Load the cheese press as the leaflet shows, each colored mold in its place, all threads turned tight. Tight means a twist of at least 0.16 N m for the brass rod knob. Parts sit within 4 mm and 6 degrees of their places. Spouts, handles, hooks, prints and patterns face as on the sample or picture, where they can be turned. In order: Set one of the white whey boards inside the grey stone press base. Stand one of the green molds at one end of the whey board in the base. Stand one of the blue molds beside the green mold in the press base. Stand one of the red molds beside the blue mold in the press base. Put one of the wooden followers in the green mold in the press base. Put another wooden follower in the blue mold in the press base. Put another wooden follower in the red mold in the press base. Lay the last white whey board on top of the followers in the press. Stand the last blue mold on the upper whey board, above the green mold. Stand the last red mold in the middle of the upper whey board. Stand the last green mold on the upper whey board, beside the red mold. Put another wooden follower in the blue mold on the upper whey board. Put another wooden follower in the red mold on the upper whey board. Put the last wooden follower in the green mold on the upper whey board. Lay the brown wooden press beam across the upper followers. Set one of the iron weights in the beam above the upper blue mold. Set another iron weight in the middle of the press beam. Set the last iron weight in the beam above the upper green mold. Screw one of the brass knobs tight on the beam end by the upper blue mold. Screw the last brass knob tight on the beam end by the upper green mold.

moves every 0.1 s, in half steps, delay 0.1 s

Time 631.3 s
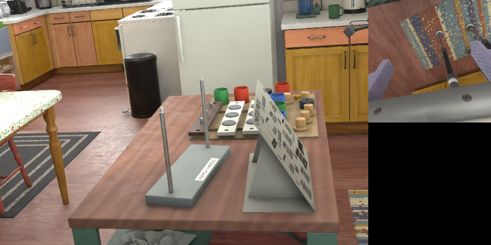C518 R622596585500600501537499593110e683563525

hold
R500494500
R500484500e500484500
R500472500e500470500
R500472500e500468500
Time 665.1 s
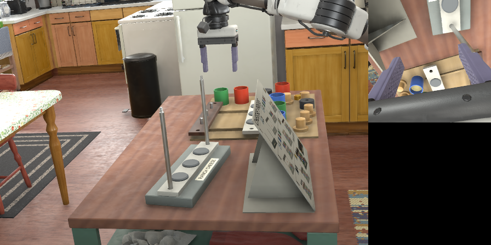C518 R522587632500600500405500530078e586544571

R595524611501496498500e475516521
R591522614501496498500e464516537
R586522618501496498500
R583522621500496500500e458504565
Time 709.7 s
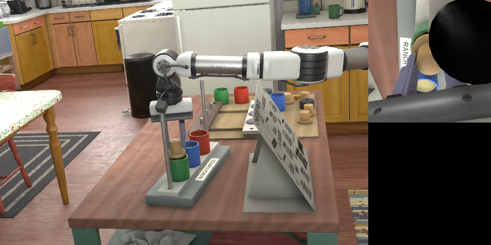C518 R482627584501600501400501502032e571575578

R500512500
R500512500
R500510500
R500510500
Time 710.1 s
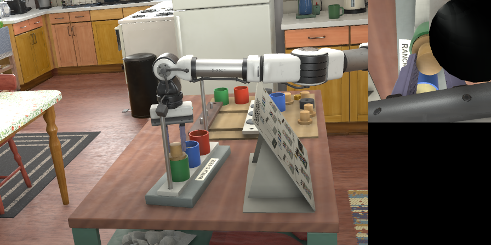C518 R482629584501600501400501502032e571576577

R500510500
R500512500
R500512500
R500512500
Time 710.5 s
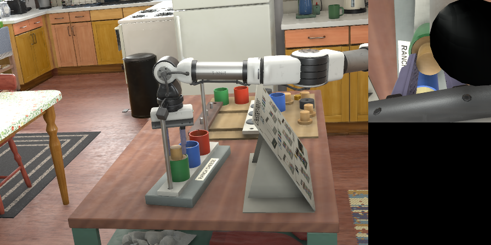C518 R482631584501600501400501502032e571577577

R501508502
hold
R500502500
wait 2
R500502500500500500519
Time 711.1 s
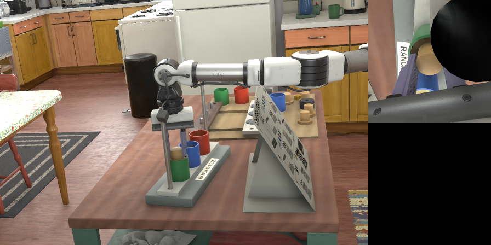C518 R482633584501600501400501502032e571578577

hold
hold
hold
hold
hold
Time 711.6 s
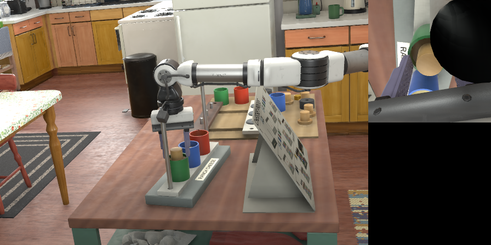C518 R482633584501600501400501502051e572578577

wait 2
R500494500
R500482500
R502460501
R505434505
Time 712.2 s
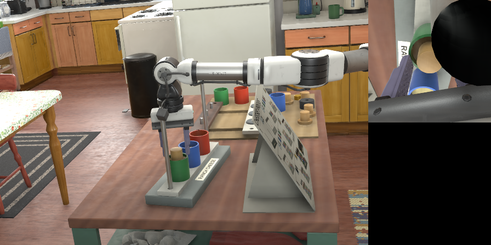C518 R482631584501600501400501502051e572577577

R514408513
R525388524
R543384542
R559392558
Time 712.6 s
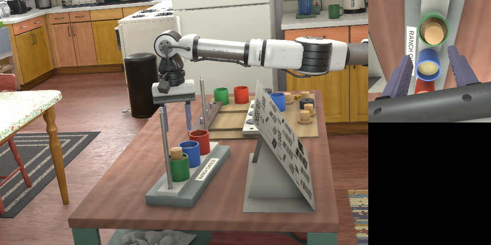C518 R486611587501600501400501502051e573569576

R576412575
R588430586
R594450595e543454468
R597466598e537456475
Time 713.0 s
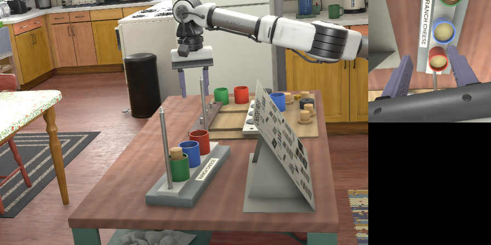C518 R501594602500600500400500502051e580559569

R600478601
R601488603
R603496603
R603500603
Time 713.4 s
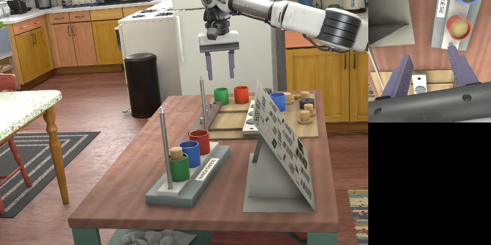C518 R519590620500600500400500502051e587552565

R603500605
R603502605e488496516
R603504605
R601504605
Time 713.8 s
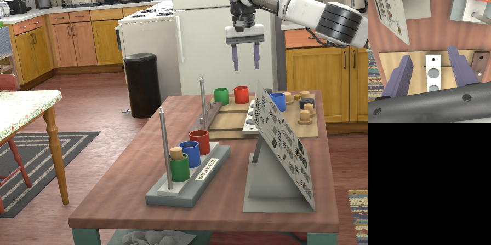C518 R540589640500600500400500501051e587549566

R603508605
R603512605
R601522605e460496559
R601532603e441526572
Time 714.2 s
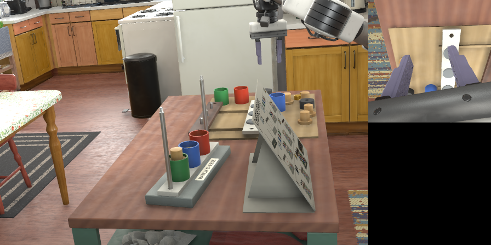C518 R563591662500600499400500501051e583545574

R598546600e439532581
R592560593e449522586
R583578583e448540589
R574594573e451550586
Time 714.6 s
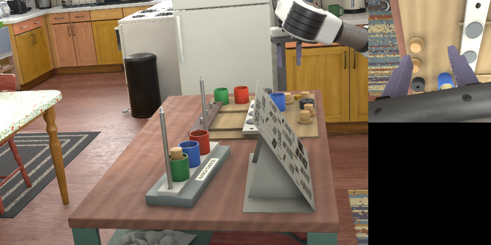C518 R582601681500600499400500501051e572548590

R560612560e461550577
R544622546e472544564
R529618531e477548546
R517604516
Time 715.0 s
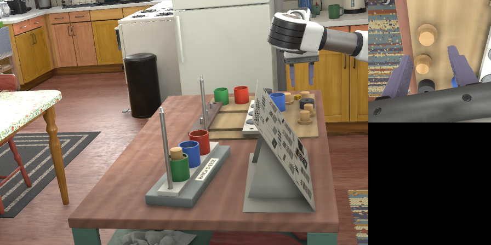C518 R593624693501600499400501501051e564558606

R508580506
R502554501
R500530500
hold
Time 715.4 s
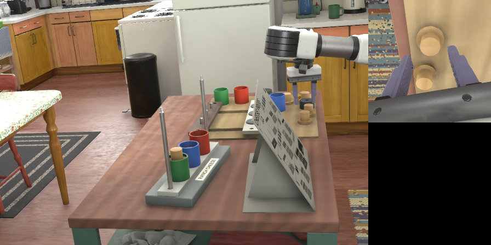C518 R595638694501600500400501501051e561565611

hold
hold
hold
R500506500
R498514501
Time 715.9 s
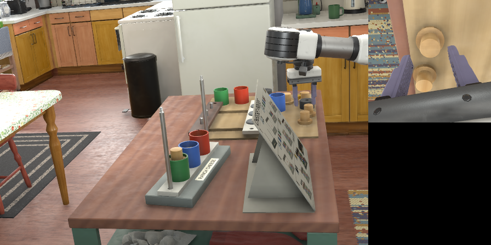C518 R595639694501600500400501501051e561566611

R500528500
R500540500
R500542500
R498536501
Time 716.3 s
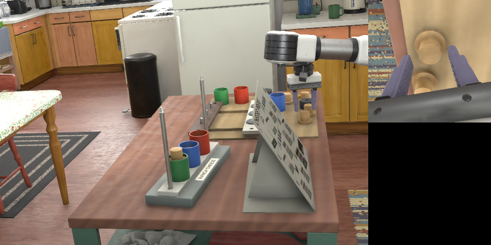C518 R595645694502600500400502502051e561568612

R500526500
R500520500
hold
R500504500
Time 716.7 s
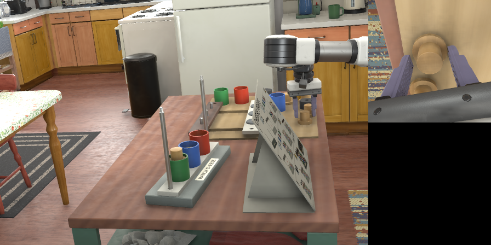C518 R595650694502600500400502501051e560571613

hold
R500500500
hold
R500500500500500500479
R500500500
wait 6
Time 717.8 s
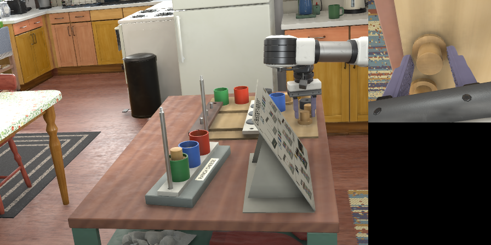C518 R595650694501600500400501501048e560572613

hold
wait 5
R500494500
R500482500
R500462500
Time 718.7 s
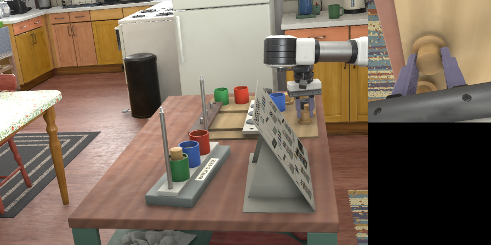C518 R595650694502600500400502501032e560572613

R498438501
R493412498
R485388492
R472376483
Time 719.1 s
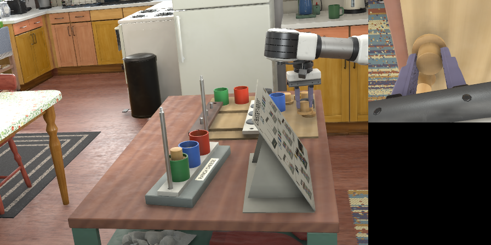C518 R594639694501600500400501501032e561565611

R458374474
R439382465e522468444
R421396455e522480438
R406416445
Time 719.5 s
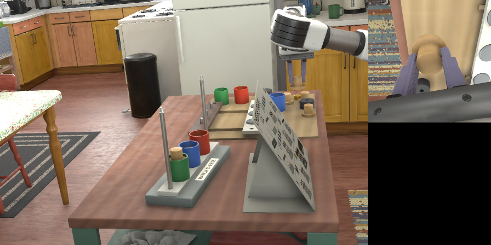C518 R586614689501600500400501502032e566555601

R396434437
R388448433
R385460430
R384466426
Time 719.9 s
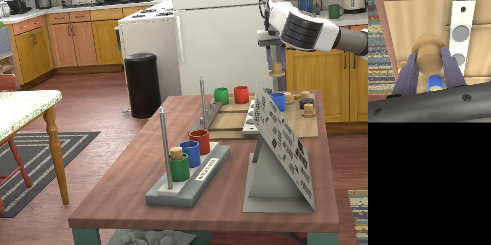C518 R566600678501600500400501502032e571554588

R387468421
R390468416
R393468413
R397468410e523474477
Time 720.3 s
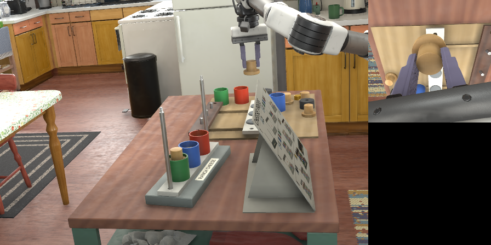C518 R543593662501600501400501502032e574556580

R398466408e522468484
R403464404
R407468401
R410472396
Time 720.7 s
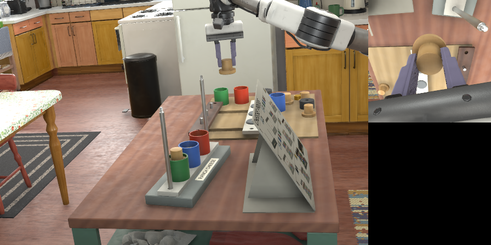C518 R523586644501600501400501502032e578552577

R411480394
R416500396
R422530403
R429564416
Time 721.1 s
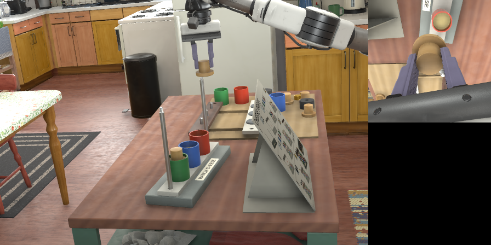C518 R505582623501600501400501502032e577552578

R442596431
R455620450
R470632467
R481624482
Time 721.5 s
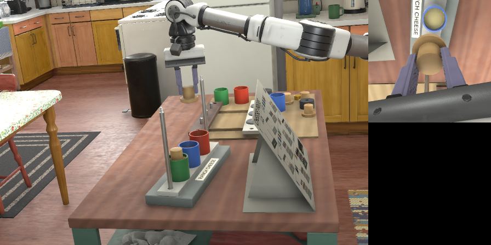C518 R493599608501600501400501501032e575560577

R490604492
R495578497
R499552498
R500528500
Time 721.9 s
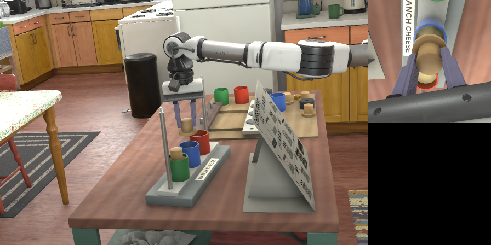C518 R491621606501600501400501502032e574571574

R500510500
R500502500
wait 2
R500502500
R499506498
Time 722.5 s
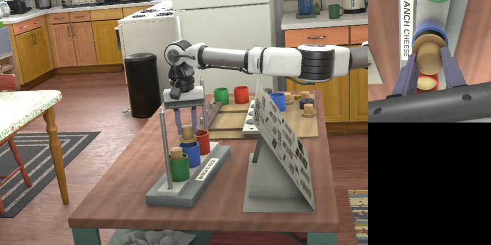C518 R491624606501600501400501502032e574573573

R499510498
R498512499502500499500
R498512501
R500510500
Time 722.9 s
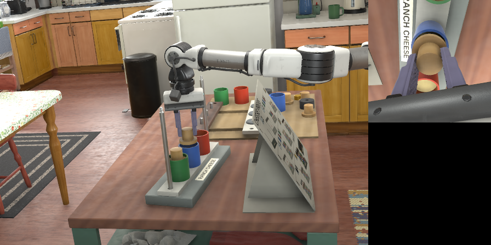C518 R491626606501600501400501502032e574574573

R500510500
R500510500
R500512500
R500512500
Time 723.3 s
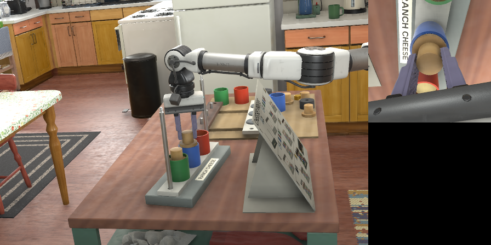C518 R490628606501600502400501502032e574575573

R500510500
R500510500
R500510500
R500512500
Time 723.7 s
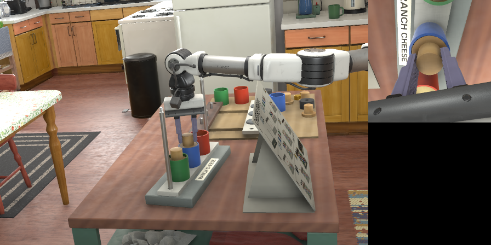C518 R490631606501600502400501502032e574576573

R500510500
hold
hold
R500502500500500500519
hold
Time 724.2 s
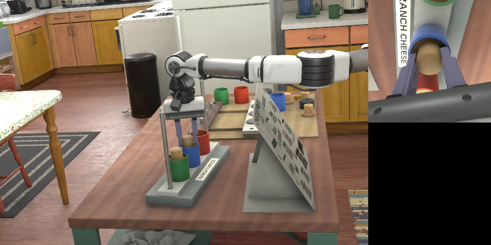C518 R490632606501600502400501502032e574577573

hold
hold
hold
hold
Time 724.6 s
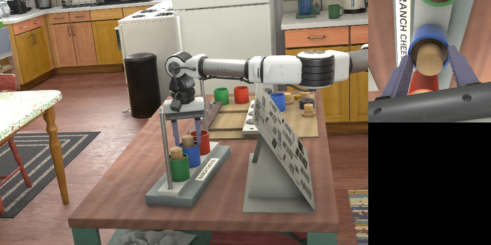C518 R490633606501600502400501502051e574577573

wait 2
R500498500
R500488500
R501472502
R502446501
R505420505
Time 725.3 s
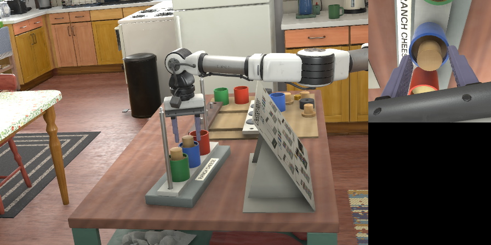C518 R491629606501600502400501502051e574576573

R513392511
R524376520
R539372537
R556384555
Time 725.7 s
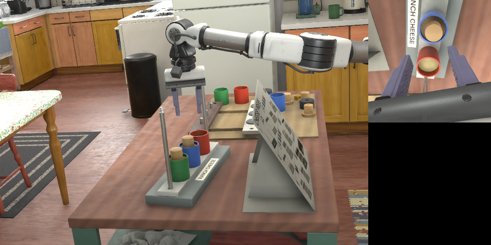C518 R494607608501600501400501502051e575566574

R576410573
R588436586
R597466596
R602488601
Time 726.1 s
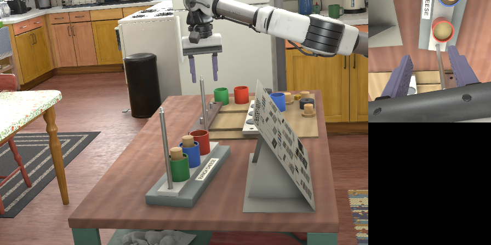C518 R509590623500600501400500502051e579555573

R602508601
R602520601
R602530601
R602536601
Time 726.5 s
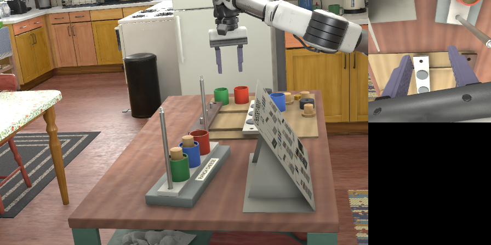C518 R530591643500600501400500502051e581553571

R600540601
R600540601e473504538
R600540599e469504548
R602540599500500500500
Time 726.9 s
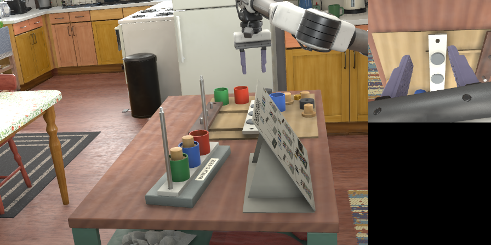C518 R550598663501600500400501501051e578553576

R602540599
R600542599
R599544597
R599548595
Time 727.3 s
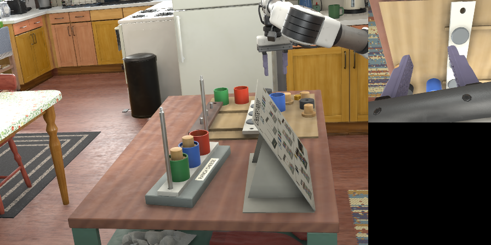C518 R570607682500600500400500501051e571551590

R596552594e463528608
R594558593e463546616
R589566590e472544618
R582572581
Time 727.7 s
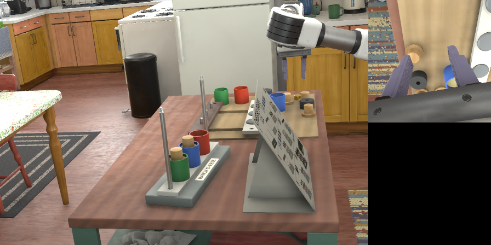C518 R590618701501600499400501501051e564555612

R565576563
R545572542
R523556523
R509538510
